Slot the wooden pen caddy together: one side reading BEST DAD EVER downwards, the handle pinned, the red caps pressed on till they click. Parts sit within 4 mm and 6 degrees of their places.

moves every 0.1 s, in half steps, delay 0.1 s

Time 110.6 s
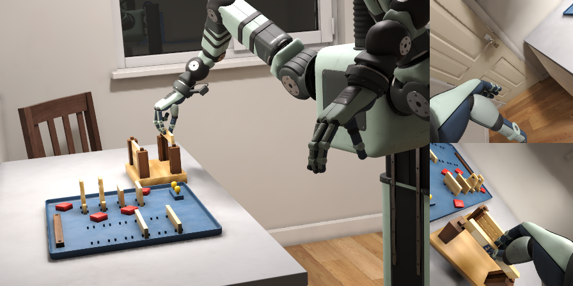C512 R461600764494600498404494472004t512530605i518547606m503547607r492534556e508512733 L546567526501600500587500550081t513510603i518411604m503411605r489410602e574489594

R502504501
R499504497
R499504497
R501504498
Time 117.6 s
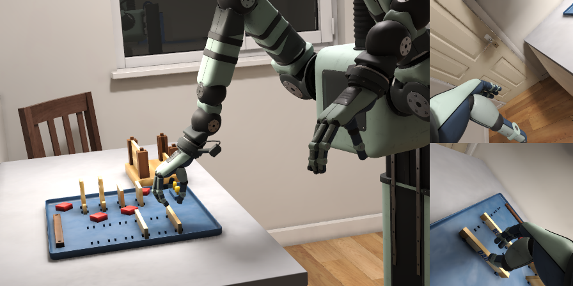C512 R469617651500600500403500476020t512523604i520555605m506556605r492534556e515503659 L546567526501600500587500550081t513510603i518411604m503411605r489410602e574489594

hold
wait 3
R501500503
R500500504
hold
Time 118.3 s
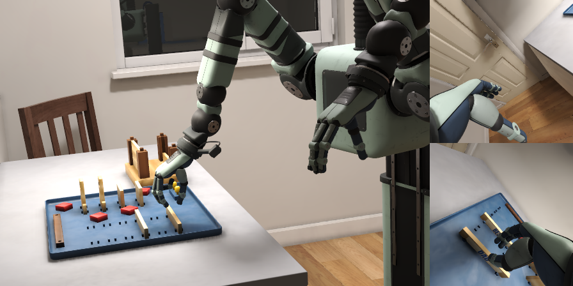C512 R469617651500600499403500475020t512523604i520555605m506556605r492534556e514503659 L546567526501600500587500550081t513510603i518411604m503411605r489410602e574489594

hold
hold
R501510503502500501500
R500520504
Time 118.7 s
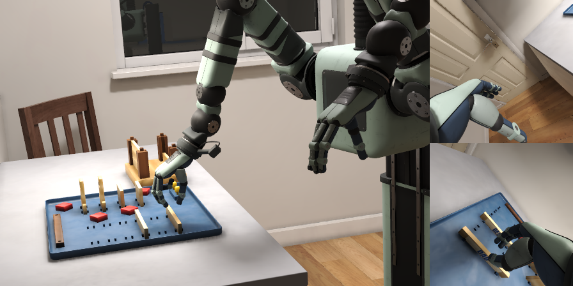C512 R469618651499600500403499476020t512523604i520555605m506556605r492534556e514504658 L546567526501600500587500550081t513510603i518411604m503411605r489410602e574489594

R501528503502498501500
R501530503
R502524501500500500500
R502514501
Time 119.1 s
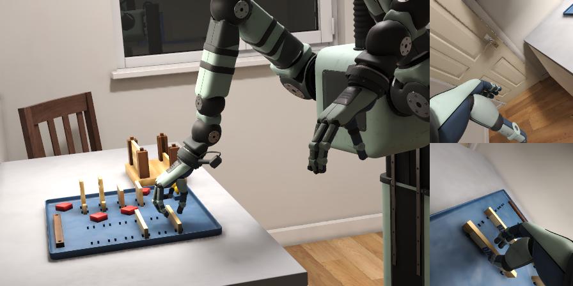C512 R468624652499600501403499475020t512523604i520555605m506556605r492534556e510509656 L546567526501600500587500550081t513510603i518411604m503411605r489410602e574489594

hold
hold
hold
Rt501508500i498496500m498495500
hold
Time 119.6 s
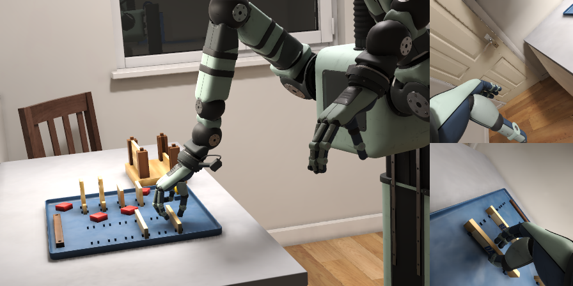C512 R469625652499600501403499475018t513524604i520555605m505555605r492534556e510510656 L546567526501600500587500550081t513510603i518411604m503411605r489410602e574489594

Rt501508500i499496500
Rt500505500i499496500m499495500
Ri500496500m500495500
Rt500505500i500496500m500495500
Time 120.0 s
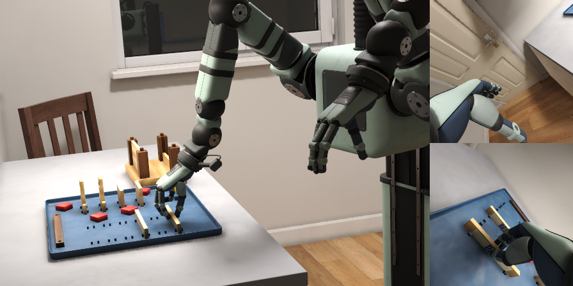C512 R468625652499600501403499475007t513531605i518550606m503549606r492534556e510510656 L546567526501600500587500550081t513510603i518411604m503411605r489410602e574489594

R501500503t500508499i500496500m500495500
Rt500510497i499496499m500494499
Rt499511497i499496500m500493498
Rt498508497i499495499m500491496
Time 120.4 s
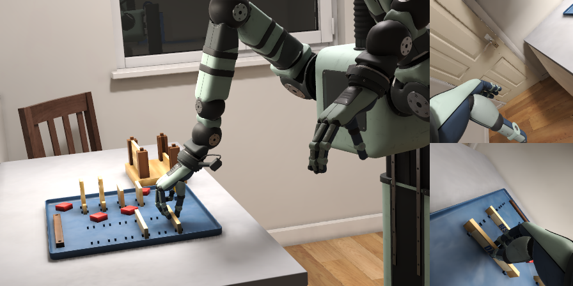C512 R468625652499600501403499475005t513531605i518549606m503548607r492534556e510510656 L546567526501600500587500550081t513510603i518411604m503411605r489410602e574489594

Rt498507497i500494499
hold
R501498503
R502488501
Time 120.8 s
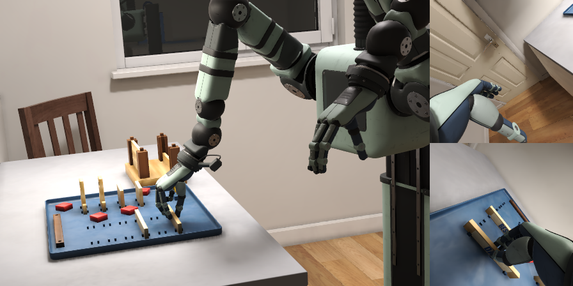C512 R468625652499600501403499475005t512529605i518547606m502546606r492534556e510509656 L546567526501600500587500550081t513510603i518411604m503411605r489410602e574489594

R501474503
R490454508
R475438518
R453434535
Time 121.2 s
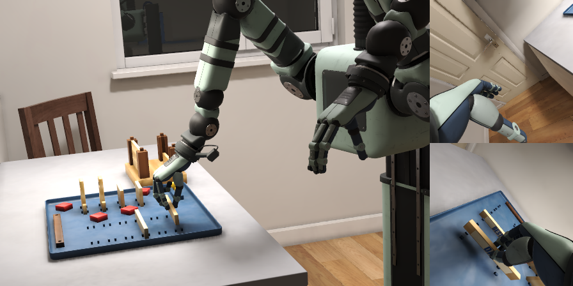C512 R466616653499600501403499475005t512529605i518547606m502546606r492534556e513502662 L546567526501600500587500550081t513510603i518411604m503411605r489410602e574489594

R434438554
R427450570499498502500
R425458583
R434464593
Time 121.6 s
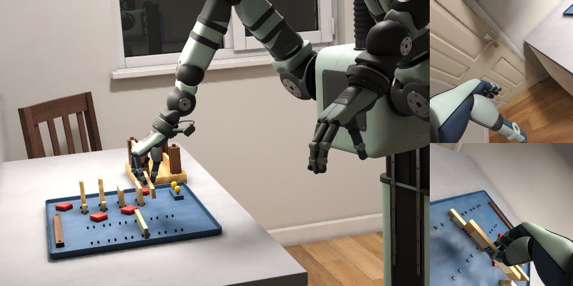C512 R450605668499600500403499474005t512529605i518547606m502546606r492534556e511497680 L546567526501600500587500550081t513510603i518411604m503411605r489410602e574489594

R443466601501500503500
R451472606
R460476607499500502500
R470478611499500502500
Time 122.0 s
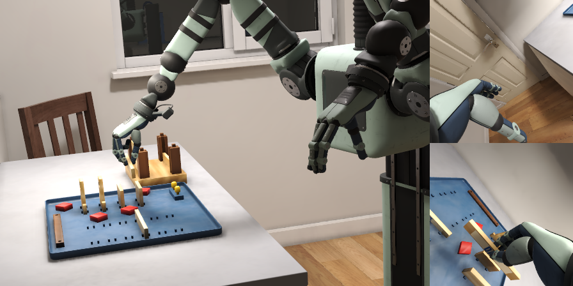C512 R439599691498600500403498474005t512529605i518547606m502546606r492534556e508497697 L546567526501600500587500550081t513510603i518411604m503411605r489410602e574489594

R477478615
R487482617501500503500
R497484616
R506484616e504514554
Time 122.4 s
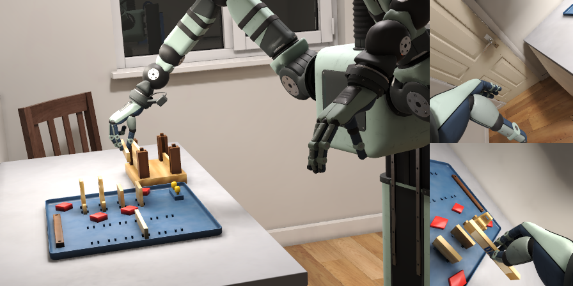C512 R436595717497600500403497474005t512529605i518547606m502546606r492534556e509499713 L546567526501600500587500550081t513510603i518411604m503411605r489410602e574489594

R516486615499498502500e498516538
R527488613e493518531
R537490607e489520526
R549492603e489522526
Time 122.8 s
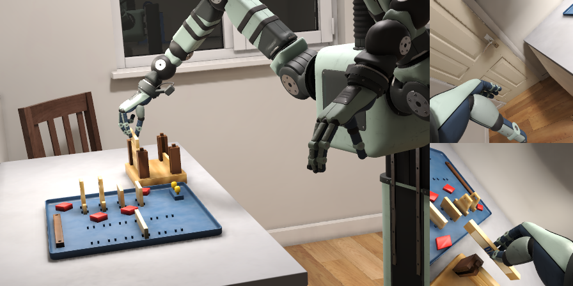C512 R441593742496600499404496473005t512529605i518547606m502546606r492534556e509503721 L546567526501600500587500550081t513510603i518411604m503411605r489410602e574489594

R559496595501500503500e491526530
R564500579e501522533
R565506566e499522532
R554512545e498520527
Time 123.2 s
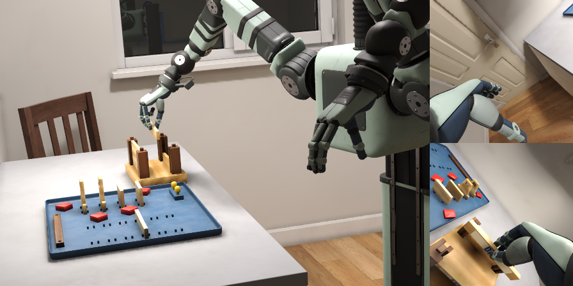C512 R455594761495600499404495473005t512529605i518547606m502546606r492534556e508507728 L546567526501600500587500550081t513510603i518411604m503411605r489410602e574489594

R542518528500498500500e501516524
R527520514
R512518503
R504512500
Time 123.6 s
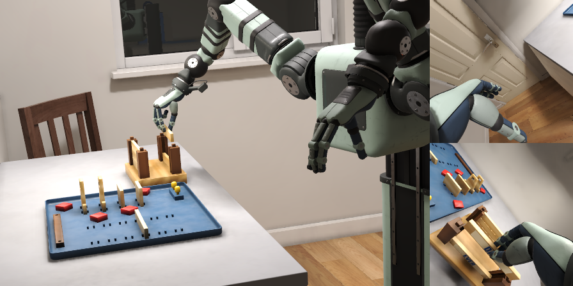C512 R461598764495600499404495472005t512529605i518547606m502546606r492534556e508510732 L546567526501600500587500550081t513510603i518411604m503411605r489410602e574489594

hold
hold
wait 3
R504496498
R505496496
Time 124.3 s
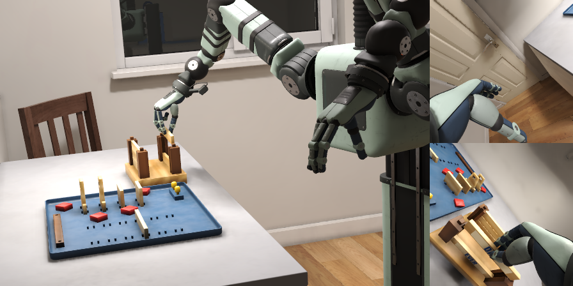C512 R461599764495600499404495472005t512529605i518547606m502546606r492534556e508510732 L546567526501600500587500550081t513510603i518411604m503411605r489410602e574489594

hold
hold
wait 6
R500502500496498500500
R497506501493496500500
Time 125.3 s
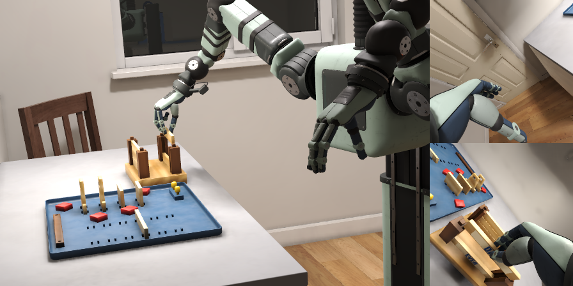C512 R461599764496600498404495472005t512529605i518547606m502546606r492534556e508511732 L546567526501600500587500550081t513510603i518411604m503411605r489410602e574489594

R499506502
R502504501
R501504498
R500504496
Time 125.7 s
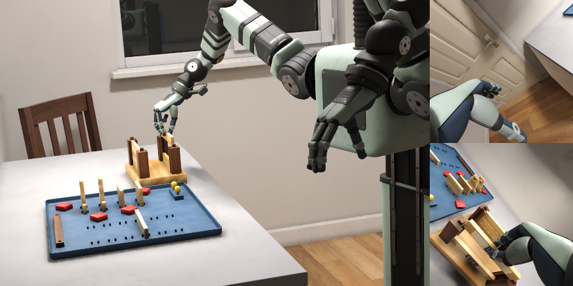C512 R460600764495600495405494471005t512529605i518547606m502546606r492534556e508512734 L546567526501600500587500550081t513510603i518411604m503411605r489410602e574489594

R501504498
R503504499
R504504500
hold
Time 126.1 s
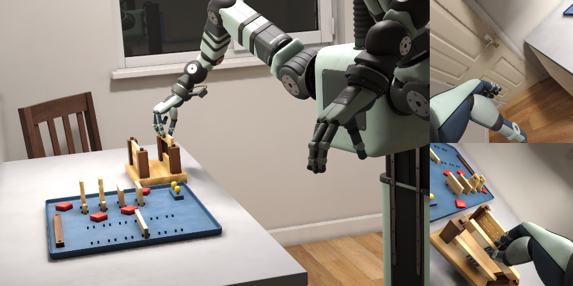C512 R460602764495600496405494471005t512529605i518547606m502546606r492534556e508513735 L546567526501600500587500550081t513510603i518411604m503411605r489410602e574489594

hold
hold
hold
hold
hold
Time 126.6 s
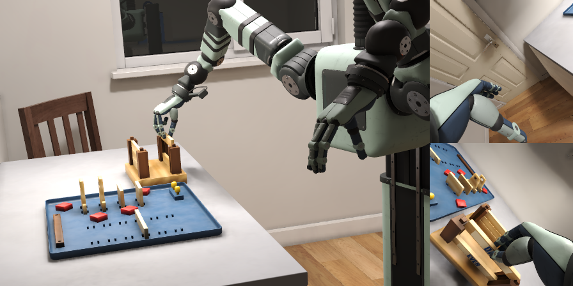C512 R460602764495600496405494471005t512529605i518547606m502546606r492534556e508513735 L546567526501600500587500550081t513510603i518411604m503411605r489410602e574489594

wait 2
R503508499500498500500
R501518498
R503528499
R503536499
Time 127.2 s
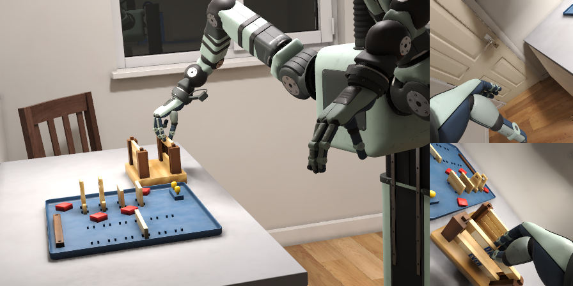C512 R460606764496600495405495470005t512529605i518547606m502546606r492534556e507516736 L546567526501600500587500550081t513510603i518411604m503411605r489410602e574489594

R501536498
R503530499
R503520499
R503510499
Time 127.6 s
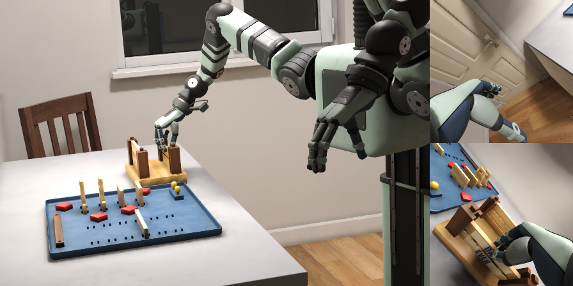C512 R460613764496600495405495470005t512529605i518547606m502546606r492534556e506520738 L546567526501600500587500550081t513510603i518411604m503411605r489410602e574489594

R503502499
R503500499
hold
hold
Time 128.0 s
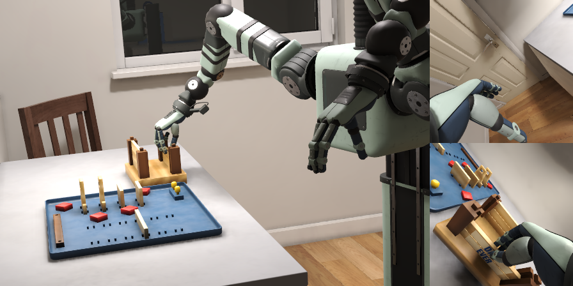C512 R460614764496600496405494470005t512529605i518547606m502546606r492534556e506520738 L546567526501600500587500550081t513510603i518411604m503411605r489410602e574489594

Rt498492499i500504501m500505500
Rt499494499i499504501
Rt500494499i499504501m501505500
Rt499493499i500504500m501505499
Rt499497500i500504501m501505500
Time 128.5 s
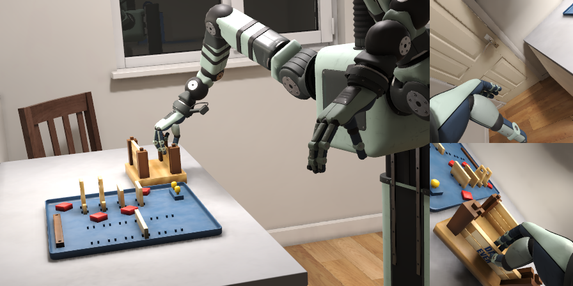C512 R460614764496600495405495470015t511523604i517551607m503551606r492534556e506520738 L546567526501600500587500550081t513510603i518411604m503411605r489410602e574489594

Rt499500500i500504500m500505499
Rt499502500i500504500m500504500
Ri500504500
Ri500504500
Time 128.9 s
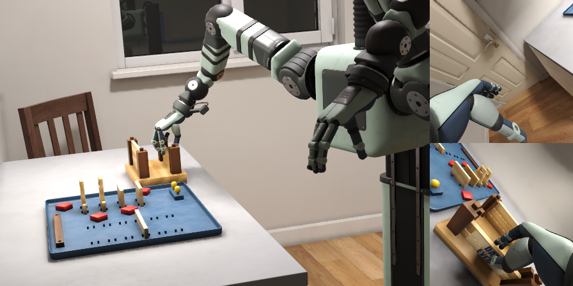C512 R460614764496600495405495470020t510522604i517553608m503556605r492534556e506520738 L546567526501600500587500550081t513510603i518411604m503411605r489410602e574489594

hold
Ri500504500
hold
R503496499t503502500i502502499m502498500
R503486499t503501501i503505499m502499500
R500470496
R489454484i502504498
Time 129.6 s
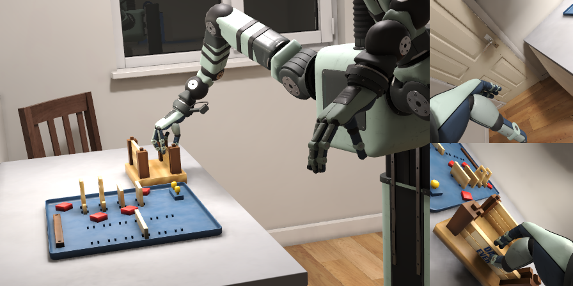C512 R460612764496600495405494470020t512523604i519555608m505556605r492534556e506518737 L546567526501600500587500550081t513510603i518411604m503411605r489410602e574489594

R477442469i501500498
R459448440501502498500
R445460414
R441474398501502498500
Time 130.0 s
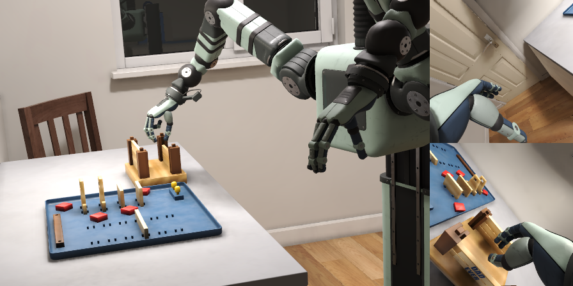C512 R452601754496600496405495471020t512523605i520556606m505556605r492534556e504510725 L546567526501600500587500550081t513510603i518411604m503411605r489410602e574489594

R446486392501502498500
R457494387
R465496385
R473500383501502498500
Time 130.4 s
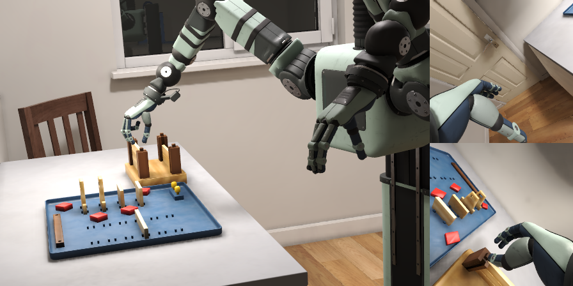C512 R440598730497600497404496472020t512523605i520556605m505556605r492534556e500505707 L546567526501600500587500550081t513510603i518411604m503411605r489410602e574489594

R481502378
R488504378
R494506379
R502510379501502498500
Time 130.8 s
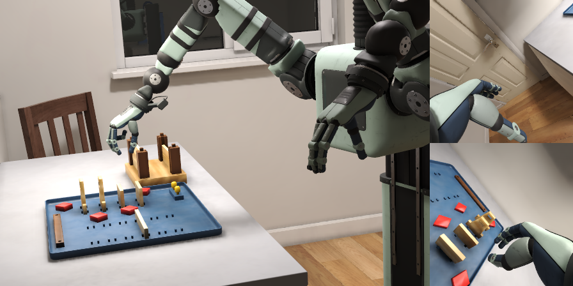C512 R435599704498600498404497472020t512523605i520556605m505556605r492534556e501504687 L546567526501600500587500550081t513510603i518411604m503411605r489410602e574489594

R510512380
R519514380
R524518384500502500500
R535522385501502498500e536518407
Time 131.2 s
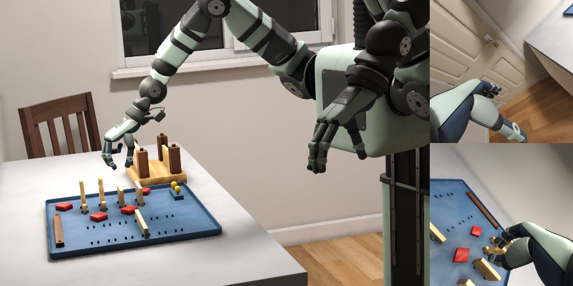C512 R437602677499600498404498474020t512523605i520556605m505556605r492534556e506504668 L546567526501600500587500550081t513510603i518411604m503411605r489410602e574489594

R541526391e541520415
R542530404501502498500e531510449
R541534422e514500481
R536536442e498502499
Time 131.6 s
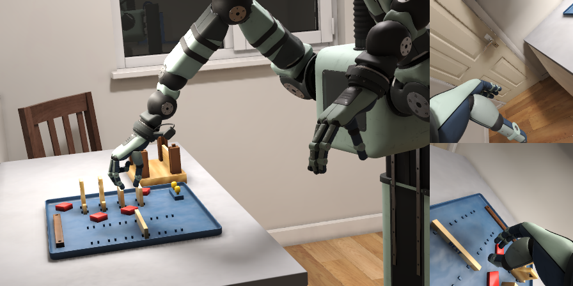C512 R446609654500600500403500475020t512523605i520556605m505556605r492534556e513506655 L546567526501600500587500550081t513510603i518411604m503411605r489410602e574489594

R527536463500500500500e487508506
R516532482e481512507
R506524494e480512506
Re485508505
